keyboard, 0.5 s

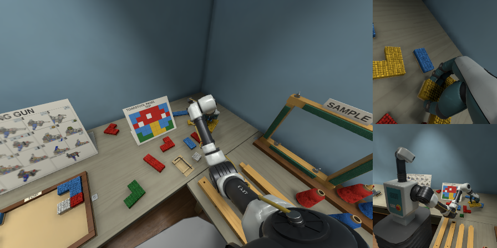R 152 516 570, 0 100 0, 51 0 86, 34, tips 15 21 124, 24 69 125, 6 70 125, -10 42 56, -22 41 51. Base. Head -26 38. Camera 600, 3 69 72, 100 -5 0

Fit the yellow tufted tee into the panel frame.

> a30 f3 w1 e21 x14
